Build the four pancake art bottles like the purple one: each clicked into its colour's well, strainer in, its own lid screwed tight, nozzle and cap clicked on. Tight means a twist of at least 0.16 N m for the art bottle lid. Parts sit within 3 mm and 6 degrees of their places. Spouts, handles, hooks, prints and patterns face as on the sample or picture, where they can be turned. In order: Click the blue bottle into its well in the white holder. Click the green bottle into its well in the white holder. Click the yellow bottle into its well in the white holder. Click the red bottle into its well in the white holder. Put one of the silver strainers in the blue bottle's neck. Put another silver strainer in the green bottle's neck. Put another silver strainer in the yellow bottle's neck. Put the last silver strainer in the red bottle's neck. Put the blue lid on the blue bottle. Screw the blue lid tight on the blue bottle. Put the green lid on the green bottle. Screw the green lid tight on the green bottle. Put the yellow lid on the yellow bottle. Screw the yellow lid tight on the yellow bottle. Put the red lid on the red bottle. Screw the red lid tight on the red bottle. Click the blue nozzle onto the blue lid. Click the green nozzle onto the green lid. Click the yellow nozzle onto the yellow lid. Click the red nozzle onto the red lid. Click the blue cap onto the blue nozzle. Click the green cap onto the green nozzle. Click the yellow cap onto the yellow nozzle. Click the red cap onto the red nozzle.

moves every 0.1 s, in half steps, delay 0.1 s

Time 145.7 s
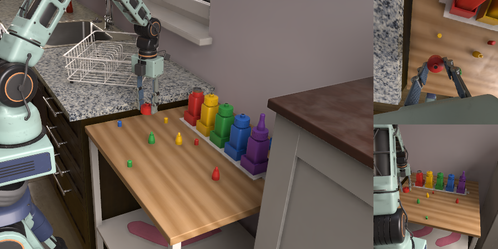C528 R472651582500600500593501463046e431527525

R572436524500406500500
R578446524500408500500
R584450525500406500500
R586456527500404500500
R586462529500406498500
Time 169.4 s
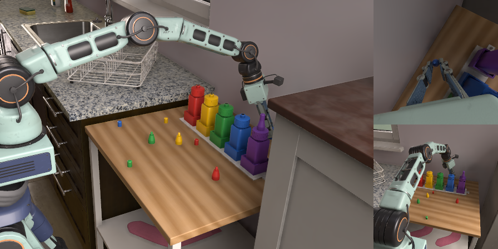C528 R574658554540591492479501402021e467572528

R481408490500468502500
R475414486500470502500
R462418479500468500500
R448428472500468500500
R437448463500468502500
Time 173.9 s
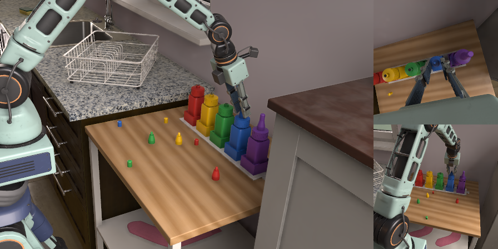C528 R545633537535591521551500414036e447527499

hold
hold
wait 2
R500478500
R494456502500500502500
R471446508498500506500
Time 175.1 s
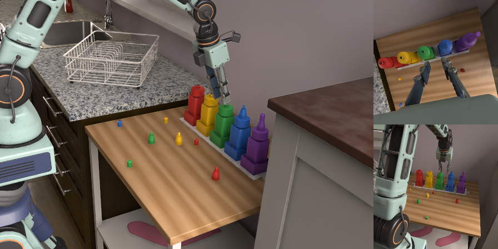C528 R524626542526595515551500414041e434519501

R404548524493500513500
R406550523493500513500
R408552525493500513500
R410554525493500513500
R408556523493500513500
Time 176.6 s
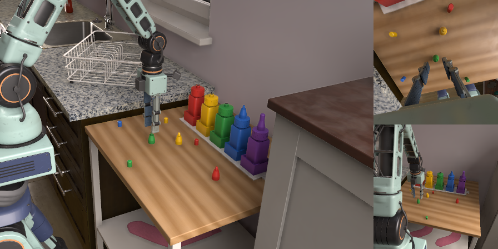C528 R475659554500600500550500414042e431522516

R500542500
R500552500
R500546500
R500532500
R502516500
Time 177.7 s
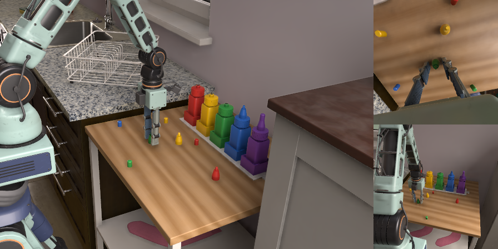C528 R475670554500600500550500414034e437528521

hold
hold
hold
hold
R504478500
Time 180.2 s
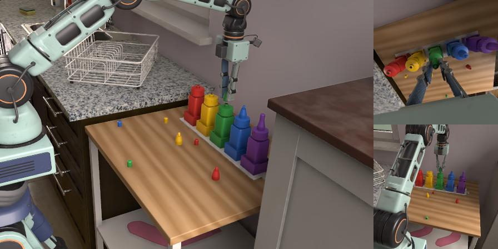C528 R536630557500600501550501414022e459546517

R502520502
R500524500
R500520500
R500520500498500500500
R498526500498500502500
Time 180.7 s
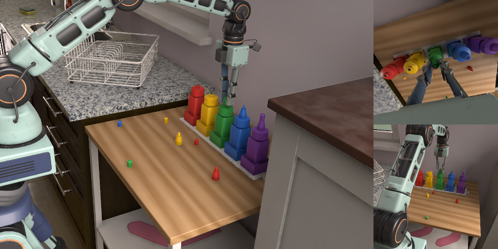C528 R536634557500600501550500414022e459547518

R500532500
R500536500500500504500
R500530500
hold
hold
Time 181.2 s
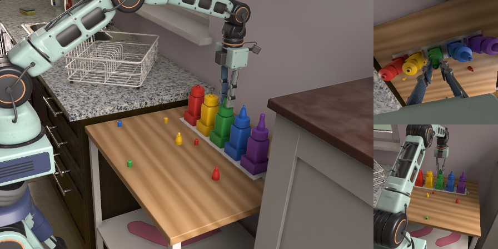C528 R536635557500600500550500414022e460548518

R500522500
R500514500500500502500
R500508500500500500500
R500504500
R500500500
R500496500
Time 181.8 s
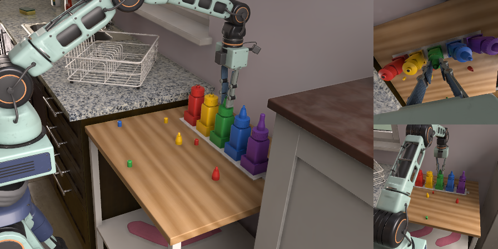C528 R536635557500600500550500414022e460547518

hold
hold
R500496500500500498513
hold
hold
hold
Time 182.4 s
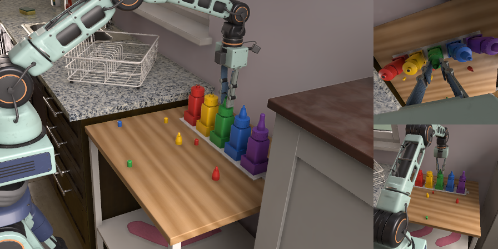C528 R536635557501600500550500414035e459546518

hold
hold
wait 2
R500478500
R496454500
R482434499
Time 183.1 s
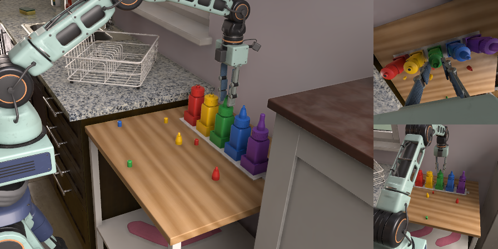C528 R536630557501600500550500414036e458545517

R462436499
R434476497
R416528495500500502505
R414562495
R422574496500500502506
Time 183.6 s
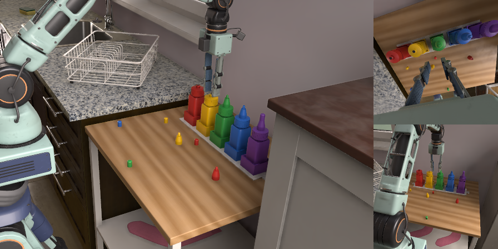C528 R518629556500600500550500414041e446531514

R426580496
R430582494
R438582495
R448582498
R466572497
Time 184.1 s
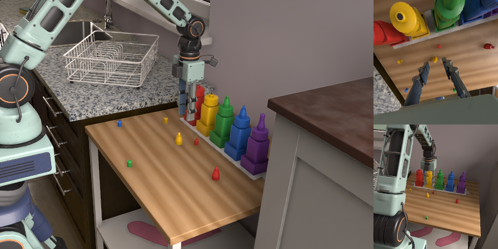C528 R501651555500600500550500414042e442529516

R480554498
R492530499
hold
hold
hold
hold
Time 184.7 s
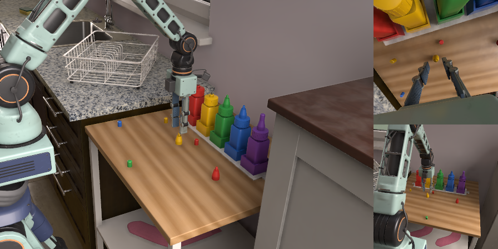C528 R498658555500600500550500414042e443531517

R500522500
R500542500
R500552500
R502546500
R500532500
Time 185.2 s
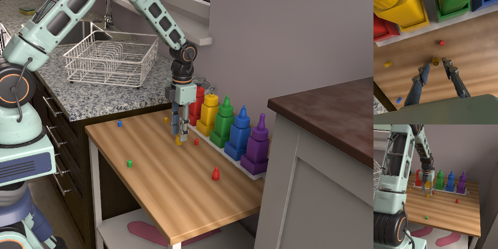C528 R498668555499600500550500414042e447535520

R500516500
hold
hold
R500500500500498500460
R500500500500498500460
R500500500500500500460
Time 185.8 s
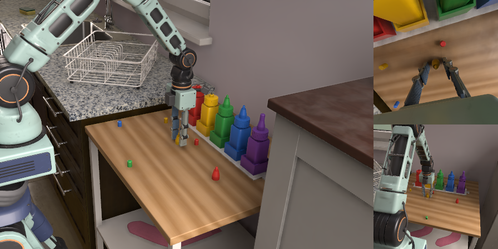C528 R498670555500600500551500414039e448536520

R500500500500500500465
hold
hold
hold
hold
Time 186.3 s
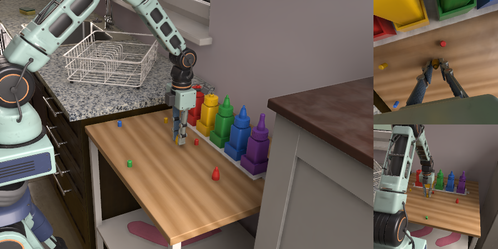C528 R498670555500600500551500414023e448536520

R500480500
R502456500
R504432502
R508418507
R515408513
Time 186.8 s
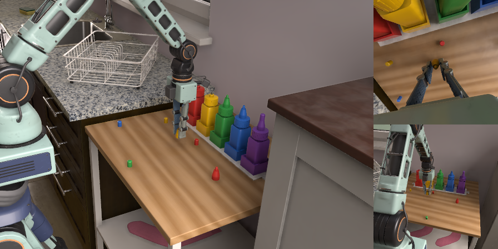C528 R499660555500600500551500414022e443531517

R524408520
R538412529
R547422536
R557436545
R564446551
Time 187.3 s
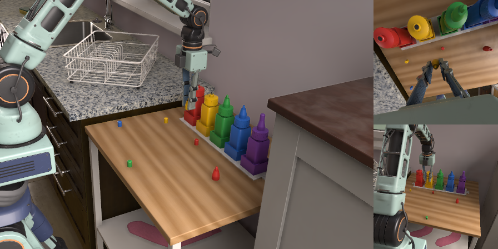C528 R506638561500600500551500414022e442529516

R568458556
R566470553
R551494540
R534512527
R517514513
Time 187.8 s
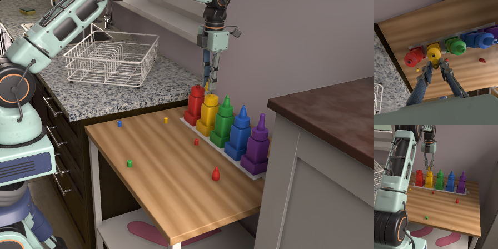C528 R523628575499600500551500414022e454545525

hold
R502502502
hold
hold
R500510500
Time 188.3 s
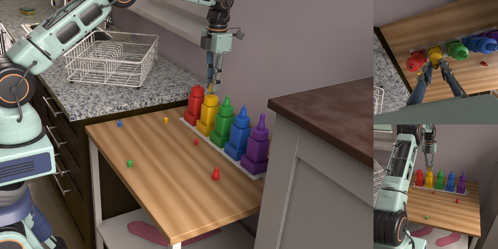C528 R525630576499600500551500414022e454547526

R500520500
R500526500
R500524500
R498522500
R498528500498502502500
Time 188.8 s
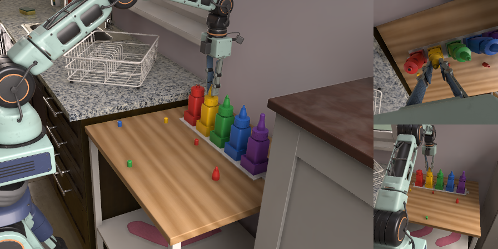C528 R525634576500600500551500414022e455547526

R500532500
R500536500498500504500
hold
hold
R500522500
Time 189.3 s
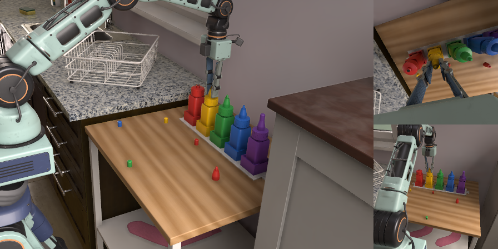C528 R525635576499600500550500414022e455549527

R500516500500500502500
R500508500500500500500
R500504500
R500500500
R500496500
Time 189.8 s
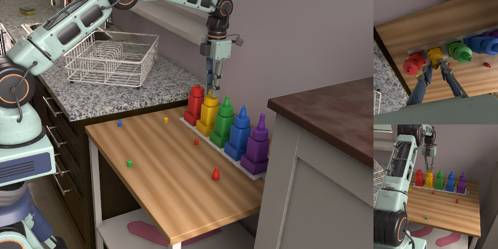C528 R525635576499600500551500414022e455548526

hold
hold
R500496500500500500513
hold
hold
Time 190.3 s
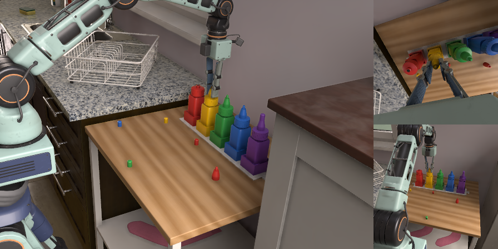C528 R525635576499600500551500414029e455548526

hold
hold
hold
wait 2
R500480500
R500456498
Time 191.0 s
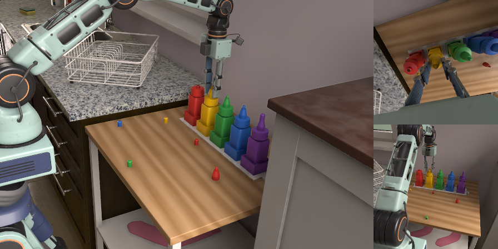C528 R525633576499600500551500414036e455547526

R501434488
R500428470
R501448440
R501478414500500500504
R502510404
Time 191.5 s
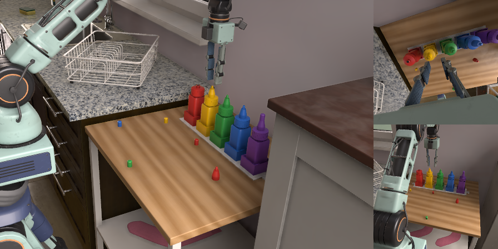C528 R525620564500600500551500414036e451538519

R502530404500500500506
R501544408
R503548412
R503552412
R501554414
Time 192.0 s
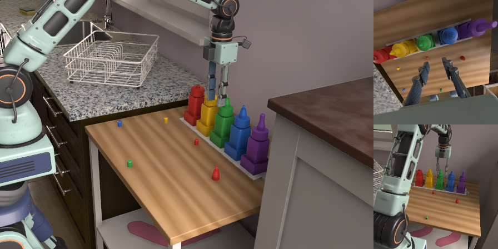C528 R526631539500600500551500414042e449531507

R501554416
R501556416
R502558418
R502560418
R502560422
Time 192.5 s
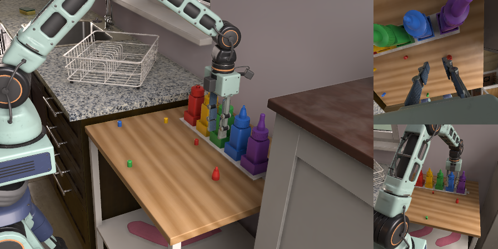C528 R527646517500600500551500414042e453532499

R501558432
R500554450
R501542468
R501524486
R500508496
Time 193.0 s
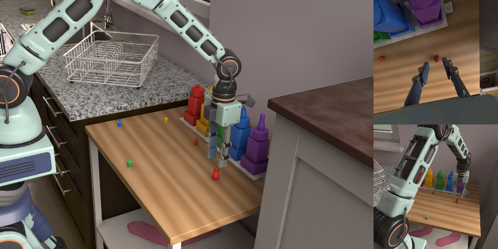C528 R527658505500600500551500414042e457535495

hold
hold
hold
R500520500
R500542500
R500552500
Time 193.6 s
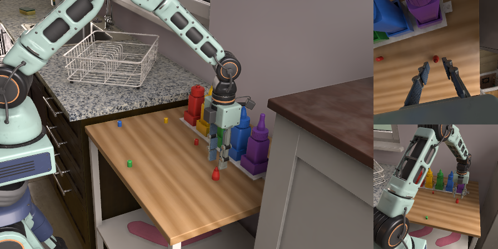C528 R527661505500600500551500414042e459537495

R500548500
R500532500
R500514500
R500504500
hold
